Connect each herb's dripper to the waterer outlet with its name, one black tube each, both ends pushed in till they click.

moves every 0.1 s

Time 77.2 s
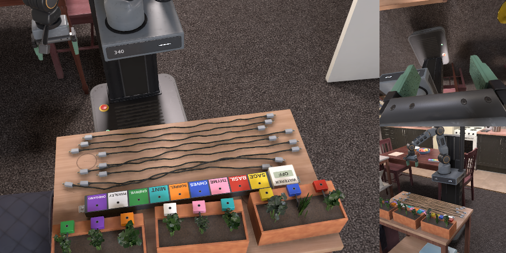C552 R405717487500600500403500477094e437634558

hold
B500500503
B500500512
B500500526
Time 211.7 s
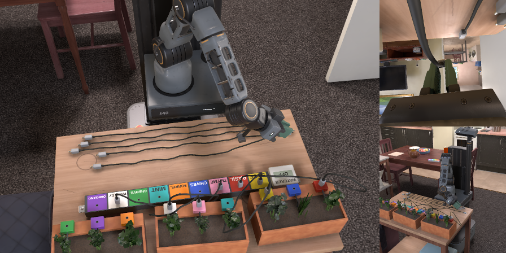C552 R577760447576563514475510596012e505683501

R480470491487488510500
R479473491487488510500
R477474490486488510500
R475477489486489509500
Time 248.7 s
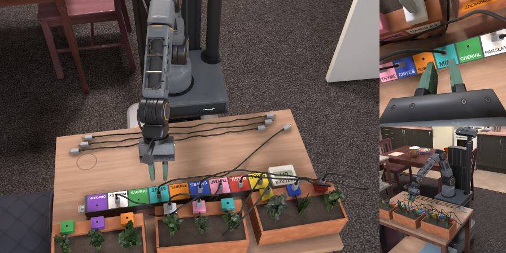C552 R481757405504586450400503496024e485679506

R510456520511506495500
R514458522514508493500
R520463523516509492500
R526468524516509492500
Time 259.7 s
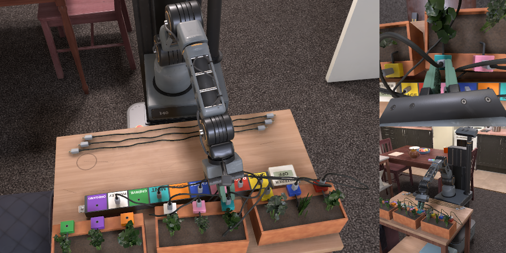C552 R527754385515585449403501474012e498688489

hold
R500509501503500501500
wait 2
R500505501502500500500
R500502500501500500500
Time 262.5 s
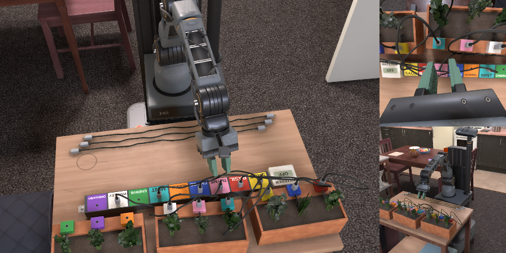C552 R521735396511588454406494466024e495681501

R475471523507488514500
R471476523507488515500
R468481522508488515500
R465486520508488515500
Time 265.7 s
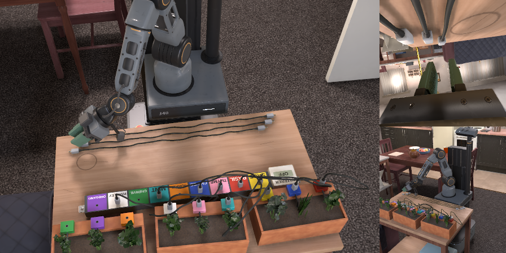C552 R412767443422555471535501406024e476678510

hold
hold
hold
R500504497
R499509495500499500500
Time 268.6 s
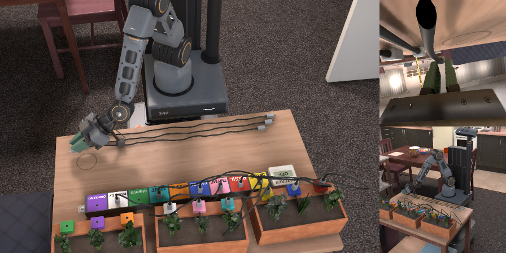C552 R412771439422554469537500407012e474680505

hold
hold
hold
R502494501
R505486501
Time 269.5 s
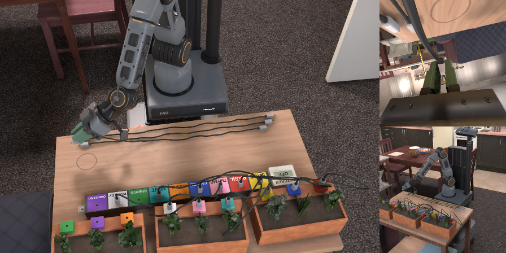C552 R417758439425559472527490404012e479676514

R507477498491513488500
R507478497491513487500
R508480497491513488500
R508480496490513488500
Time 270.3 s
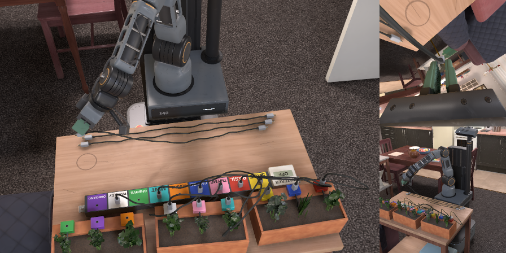C552 R423742434440577480482462409012e482675519

R508489484490513488500
R508491483490513488500
R508493482491513488500
R509493482491513487500
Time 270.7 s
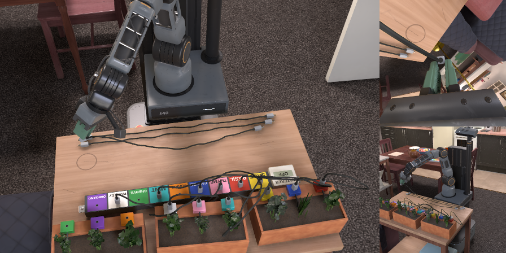C552 R426739427448583479461456419012e481676515

R509493482490512487500
R508493482490513488500
R508494483491513488500
R509495482491513488500
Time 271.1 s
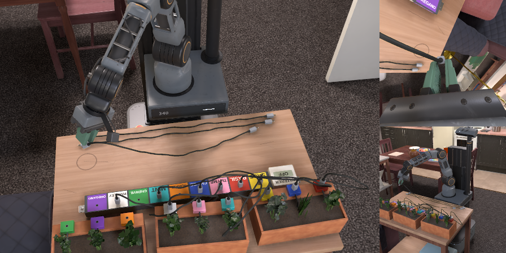C552 R430736420460588476439455435012e479677510

R509495482490513488500
R509496481490513488500
R508499482490512488500
R508503482490512488500
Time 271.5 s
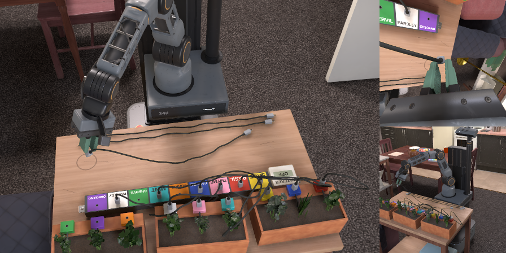C552 R434735411471591469420460456012e477679506

R507508483490513487500
R505512483491513487500
R503516485491513488500
R503517487490513488500
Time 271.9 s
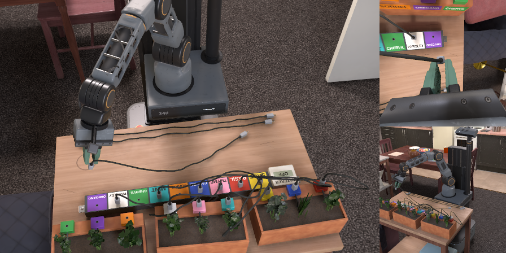C552 R435739405480591463408469475012e475681502

R503519489490513488500
R501519490490513488500
R501522490490513488500
R500523490491512488500
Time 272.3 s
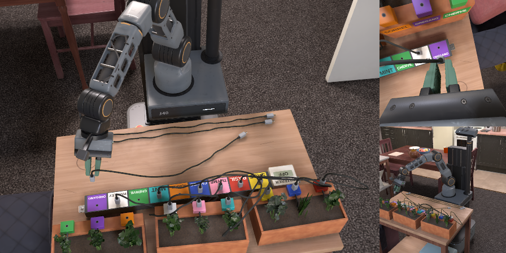C552 R436749400488587452401486500012e474682500

R500526489492510490500
R500527489494508492500
R501524490
R500517493
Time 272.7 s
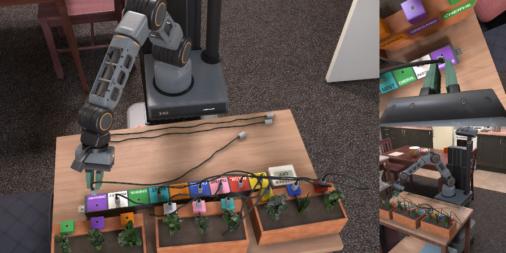C552 R436759396491584447401495510012e471685496

R500509496499500500500
hold
R500500500500500500500
hold
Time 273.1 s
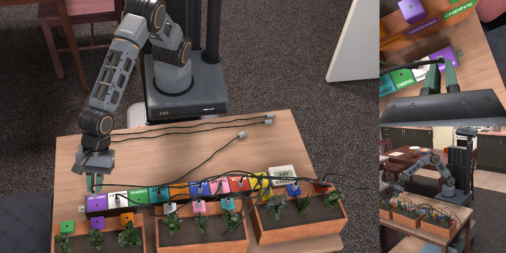C552 R436760395491584446401496510012e471685494

R500500500
hold
hold
hold
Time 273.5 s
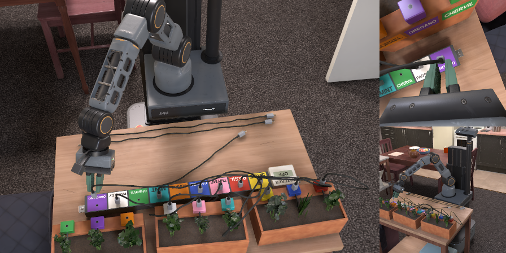C552 R436760395491584447401495510012e471686494

hold
hold
hold
hold
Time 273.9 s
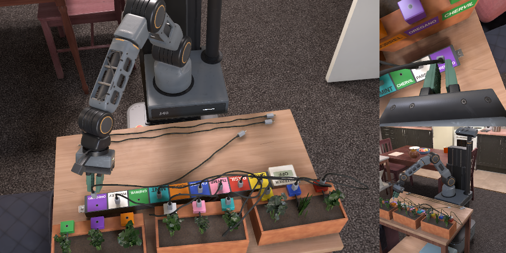C552 R436760395491584447401495510012e471685494

hold
hold
hold
hold
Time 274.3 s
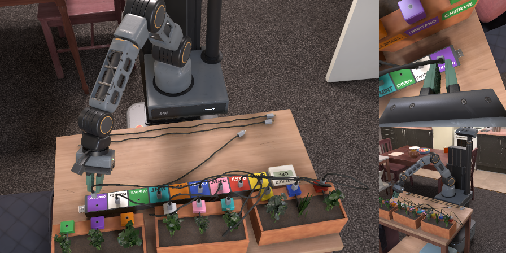C552 R436760395491584447401495510012e471685494

hold
hold
hold
hold
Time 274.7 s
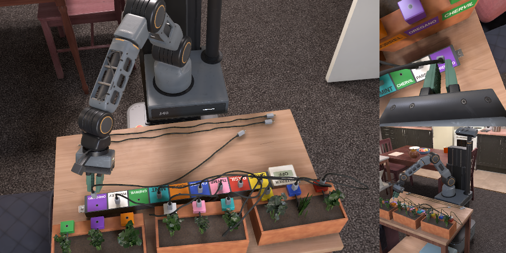C552 R436760395491584447401495510012e471685494

hold
hold
hold
hold
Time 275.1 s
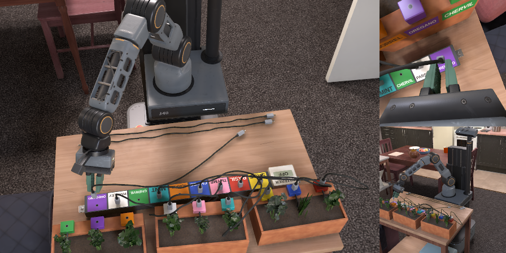C552 R436760395491584447401495510012e471685494

hold
hold
hold
hold
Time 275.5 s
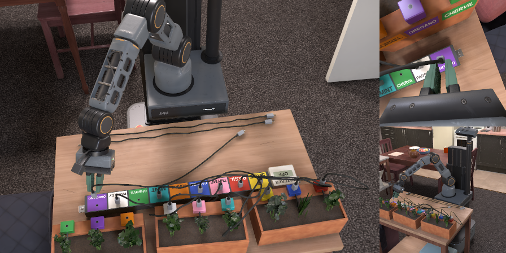C552 R436760395491584447401495510012e471685494

hold
hold
hold
hold
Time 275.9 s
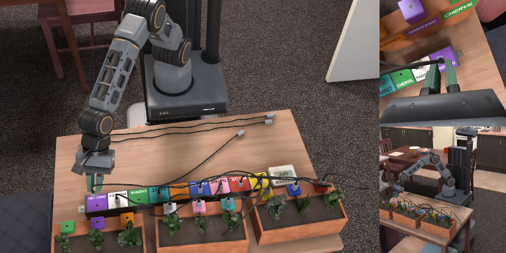C552 R436760395491584447401495510012e471685494

hold
hold
hold
hold
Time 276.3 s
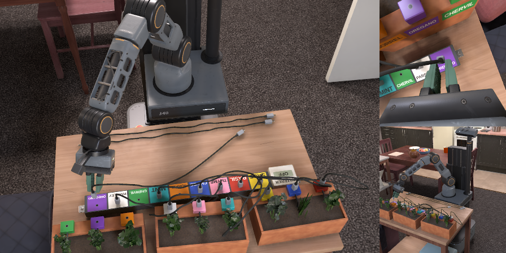C552 R436760395491584447401495510012e471685494

hold
hold
hold
hold
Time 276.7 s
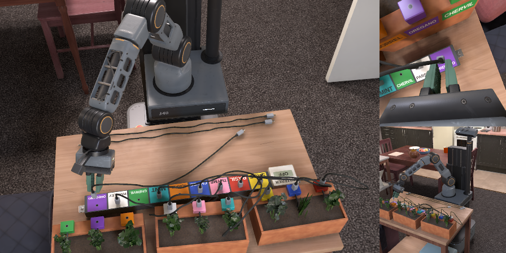C552 R436760395491584447401495510012e471685494

hold
hold
hold
hold
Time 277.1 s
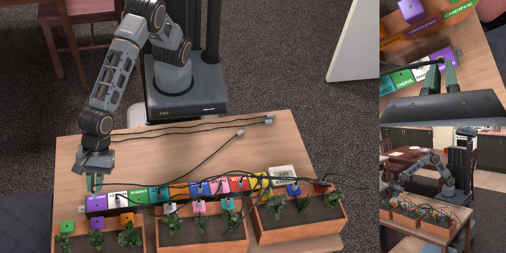C552 R436760395491584447401495510012e471685494

hold
hold
hold
hold
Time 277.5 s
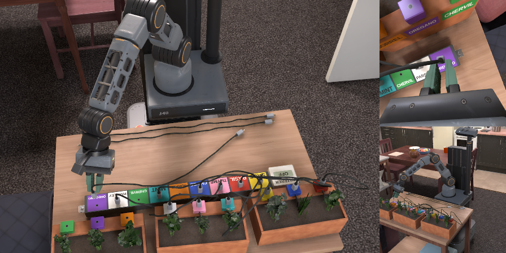C552 R436760395491584447401495510012e471685494

hold
hold
hold
hold
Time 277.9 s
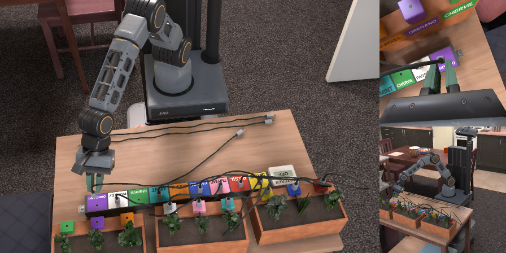C552 R436760395491584447401495510012e471685494

R501505499500502499500
R501511497500504499500
R501514496500505499500
R500513497500504500500
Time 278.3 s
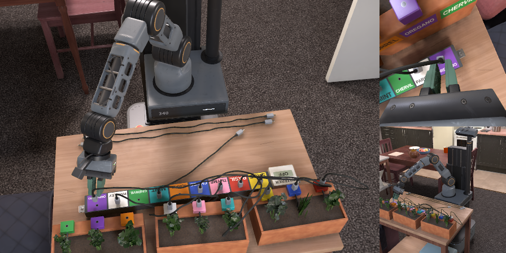C552 R437764394489584447401497514012e471687493

R500511499499503500500
R500509500
R500506500
R500505500
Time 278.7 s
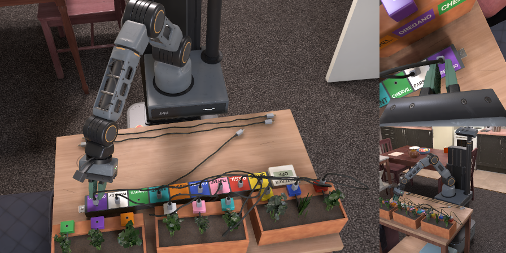C552 R437768394488584447401497517012e470688491

R500505500501500500500
R500505500
R500506500
R500507500501500499500
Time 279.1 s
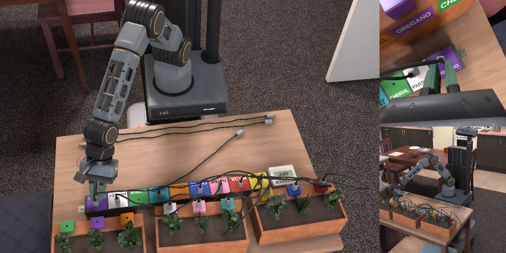C552 R437770394488584447401496517012e470688491

R500508500502500499500
R500509501
R500509501503500500500
R500510500
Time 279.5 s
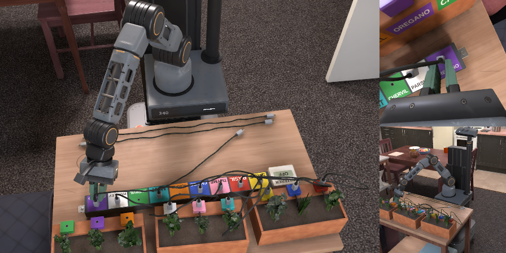C552 R437771394488584447401497517012e470688490

R500509500
R500508500502500499500
hold
hold
R500505500501500500500
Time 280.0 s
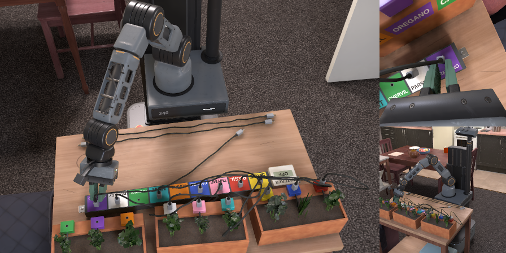C552 R437771394488584448401497517012e470689490

R500502500
R500500500
R500499500500500500500
hold
